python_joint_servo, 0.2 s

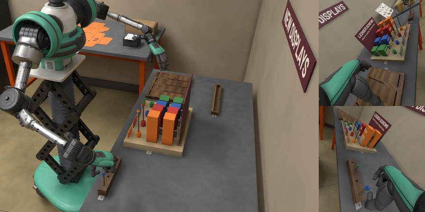R joints 3 54 10 70 93 -75 -74, 410 -503 893, 2 8 -100, 69 72 7, 23, tips 16 21 106, 17 73 108, 7 44 74, -10 41 66, -21 39 59. L joints -17 71 4 109 95 -42 -40, 421 329 952, 12 -10 -99, -72 67 -15, 96, tips 15 12 123, 21 -105 124, 4 -107 126, -13 -107 122, -28 -105 102. Torso joints 361. Base. Camera 764 -1321 1804, -15 81 -56, 97 22 5
right.servo_j([0.047, 0.939, 0.169, 1.214, 1.621, -1.309, -1.295])
right.gripper.move(0.023)
right.move_thumb(0.016, 0.021, 0.106)
right.move_index(0.017, 0.073, 0.108)
right.move_middle(0.007, 0.044, 0.074)
right.move_ring(-0.010, 0.041, 0.066)
right.move_little(-0.021, 0.039, 0.059)
left.servo_j([-0.303, 1.241, 0.069, 1.906, 1.656, -0.732, -0.695])
left.gripper.move(0.096)
left.move_thumb(0.015, 0.012, 0.123)
left.move_index(0.021, -0.105, 0.124)
left.move_middle(0.004, -0.107, 0.126)
left.move_ring(-0.013, -0.107, 0.122)
left.move_little(-0.028, -0.105, 0.102)
torso.move(0.361)
base.move(0.000, 0.000, 0.000)

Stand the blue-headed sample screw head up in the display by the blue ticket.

right.servo_j([0.070, 0.905, 0.142, 1.155, 1.604, -1.287, -1.344])
right.gripper.move(0.016)
right.move_thumb(0.017, 0.025, 0.106)
right.move_index(0.018, 0.068, 0.108)
right.move_little(-0.022, 0.039, 0.060)
left.servo_j([-0.301, 1.241, 0.068, 1.906, 1.656, -0.732, -0.695])
left.move_index(0.021, -0.105, 0.125)
left.move_ring(-0.013, -0.106, 0.122)
